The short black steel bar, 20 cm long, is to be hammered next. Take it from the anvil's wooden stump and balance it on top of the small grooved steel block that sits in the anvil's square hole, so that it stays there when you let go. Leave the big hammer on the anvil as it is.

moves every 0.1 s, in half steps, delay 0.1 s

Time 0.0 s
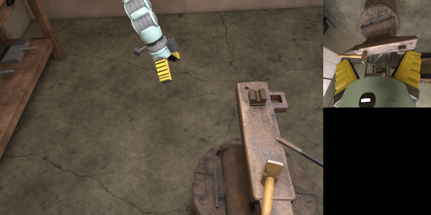C549 R492663431539589478525513596087e465618483

hold
R498502499501500498500
R494504495501502496500
R487508488500506490500
R481514478501510486500
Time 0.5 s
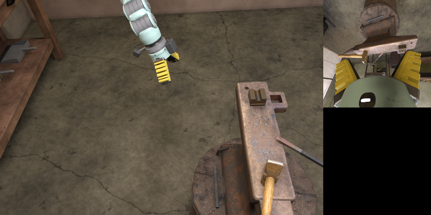C549 R490664430541588477527512596087e464619483

R477526468499516482500
R477540458497522480500
R487552455494528481500
R501560456489532484500
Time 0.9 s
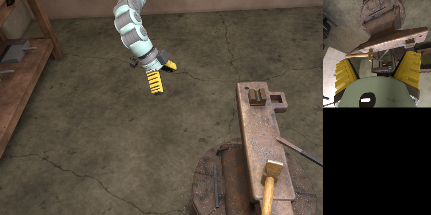C549 R486672422550581470542508590087e462624479

R515564461487536490500
R524564465486536495500
R535562471485536496500
R541560476485538496500
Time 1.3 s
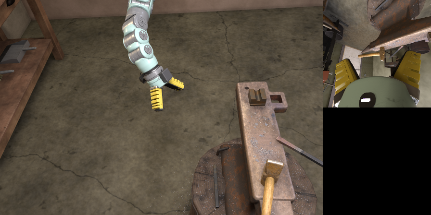C549 R490684415546576453561512579087e467629478

R549556482485538496500
R552550484488538496500
R546540489491532496500
R534526495494522498500
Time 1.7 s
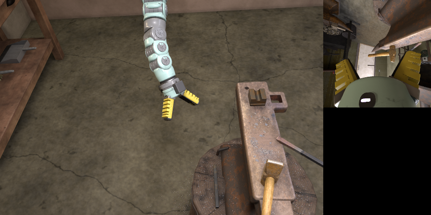C549 R501696411533568435581515557087e481635477

R522516497496516499500
R520514497498514499500e519504494
R515522506502514497500e536502495
R519518504501514496500e559496492
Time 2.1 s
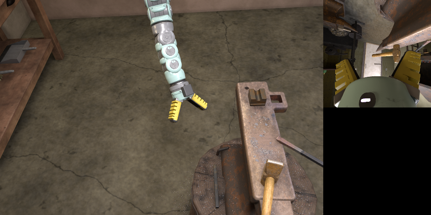C549 R505699411527567431587514548087e486636476

R530516503499518494500
R541514499500524493500
R546512505507526490500
R544504511513528490500
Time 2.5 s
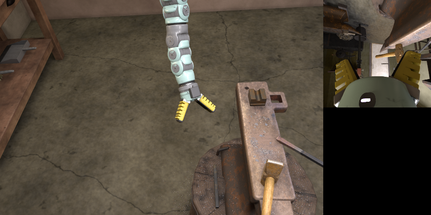C549 R513702411520567428594508533087e501634473

R541498519519524492500
R532490524522520494500
R521486528525514496500
R516484532524510501500e493486530
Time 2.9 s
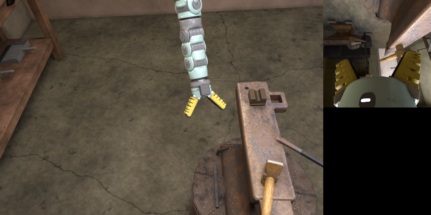C549 R519701415513575435598500520087e508630473

R514480531525508504500e495484524
R516484535525504504500
R506488525519502504500
R504492515512500504500
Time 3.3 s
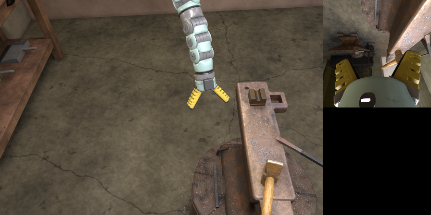C549 R522698422509586449599499516087e507626479

R501494508508500503500
R501498506
hold
hold
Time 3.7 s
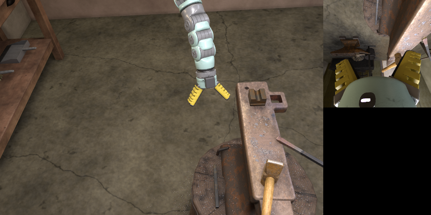C549 R522697424508588452599499516087e508625479

hold
hold
R500504500
R500512500e499512502
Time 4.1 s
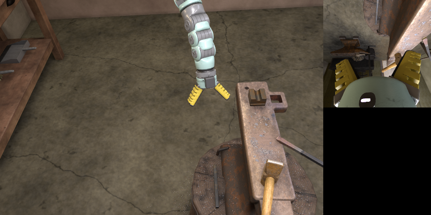C549 R522697424508587452599500516087e508625479

R499520502e499522502
R499526502e500528503
R502530501e502532501
R500538500e500540500
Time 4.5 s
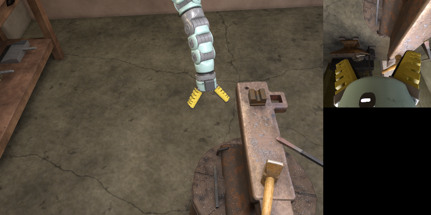C549 R522702424508587452599500516087e507629479

R500546500e500544497
R500550500e499546494
R500550500e499544494
R500544500e500542497
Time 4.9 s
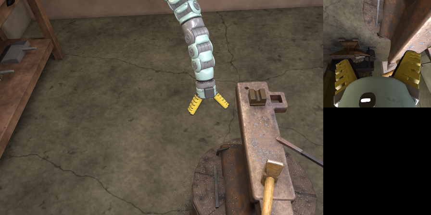C549 R522713424508587452599500516087e507640478

R500540497e500540500
R501538498e502542501
R500544500e500544500
R500546500e500544500
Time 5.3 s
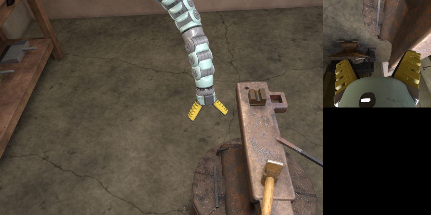C549 R522721424508587452599500516087e507649478

R500546500e500544500
R500540500e499544502
R500542500e500542500
R500542500e500542500
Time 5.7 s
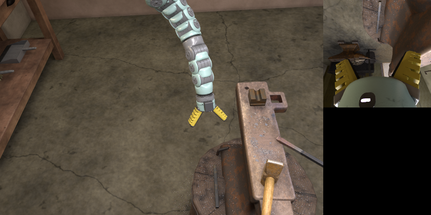C549 R522730424508587452599500516087e507658478

R500542500e500542500
R500540500e500542500
R500540500e502542501
R500544500e500544500
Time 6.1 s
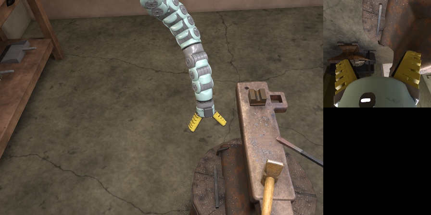C549 R522739424508587452599500516087e507667478

R500544500e500544500
R500542500e500542500
R500540500e500542500
R500542500e500542500
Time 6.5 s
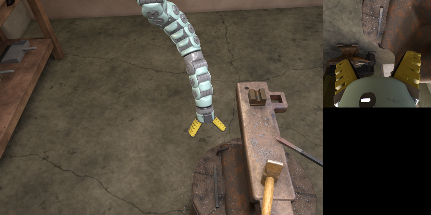C549 R522748424508587452599500516087e507676478

R500546500e500544500
R500544500e500544500
R500542500e500542500
R500542500e500542500
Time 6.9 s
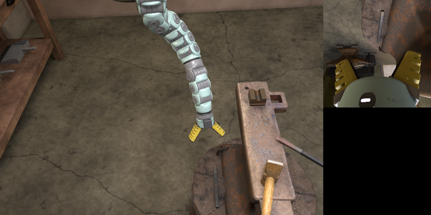C549 R522757424508587452599500516087e507685478

R500542500e500542500
R500540500e500542500
R500542500e500542500
R500544500e500544500
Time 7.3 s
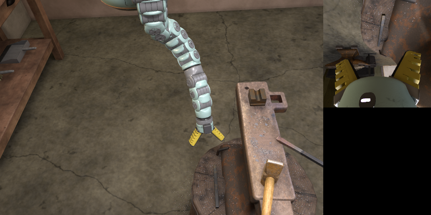C549 R522765424508587452599500516087e507691478

R500544500e500544500
R500542500e500544500
R500544500e500544500
R500544500e500544500
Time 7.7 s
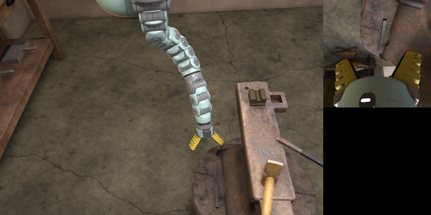C549 R522774424508587452599500516087e507700478

R500544500e500544500
R500544500e500544500
R500544500e500544500
R500542500e500542500
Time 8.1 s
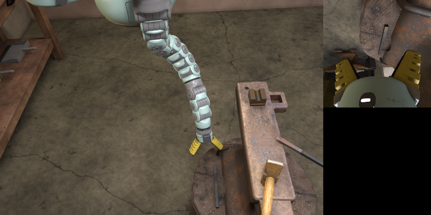C549 R522784424508587452599500516087e507712478

R500540500e500540500
R500538500e500538503
R500532500e501538506
R502526501e501532506
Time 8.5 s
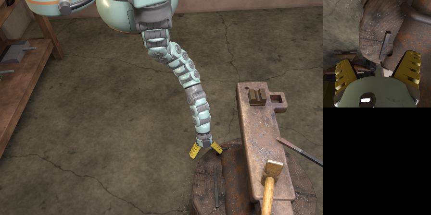C549 R522792424508587452599500516087e507720479

R502518501e500522503
R500512500e500510500
hold
hold
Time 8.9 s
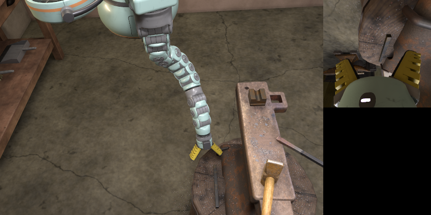C549 R522794424508587452599500516087e508723479

hold
hold
hold
hold
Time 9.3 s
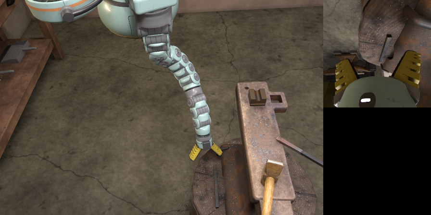C549 R522794424508587452599500516087e508723479

hold
hold
hold
R502500494499500502460
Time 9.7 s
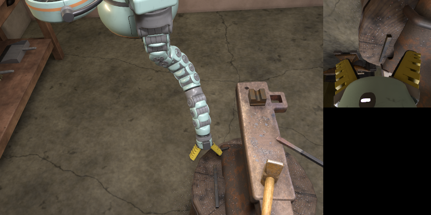C549 R522794424508587452599500516087e508723479

R505500484497504500460
R508502466494508498460
R509502452491512498500
R513502437490514500500
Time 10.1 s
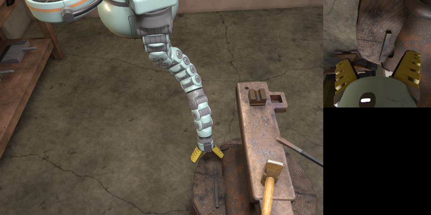C549 R524795418505585448599500511083e510723474

R519504429488516499460
R517502428486516499462
R513502432487516498500
R512500444491514498500
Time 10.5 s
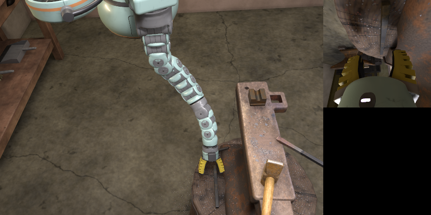C549 R527795404500580440600500500052e508726459

R509500454493512500500
R509500469496510499500
R505502484498506499500
R502502494498504499500
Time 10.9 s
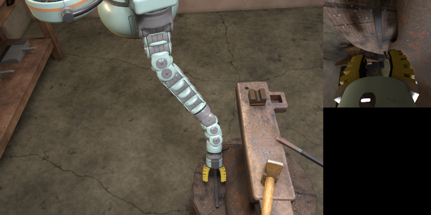C549 R529795396496578438600500494045e510725448

hold
R502500501500500500500
hold
R500500500
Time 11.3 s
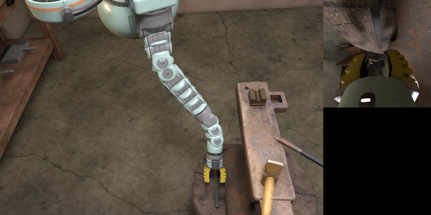C549 R529795396496578437600500493040e510725448

hold
hold
R500504500
R500516500e499516502
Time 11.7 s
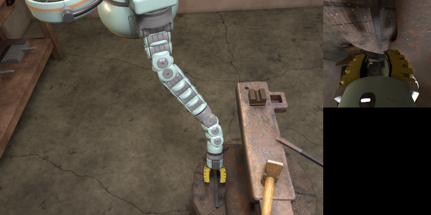C549 R529796396496578437600500493040e510725447

R500532500e499534502
R499550502e500546497
R500554500e503546490
R501552498e503544490
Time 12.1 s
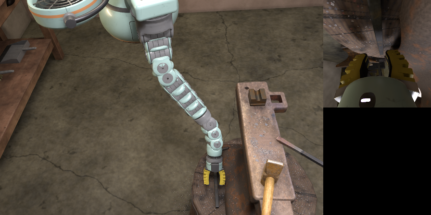C549 R529805396496578437600500493040e510733447

R501542498e499544502
R500528500e496540515
hold
hold
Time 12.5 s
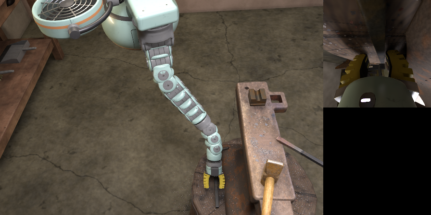C549 R529811397496578437600500493040e510740448

hold
hold
R500500500
R502502501500500500460
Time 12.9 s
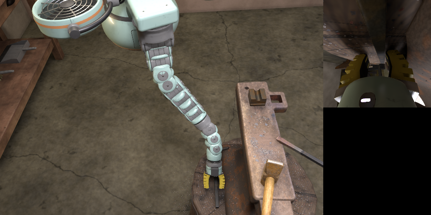C549 R529811396496578437600500493040e510740448

hold
hold
hold
hold
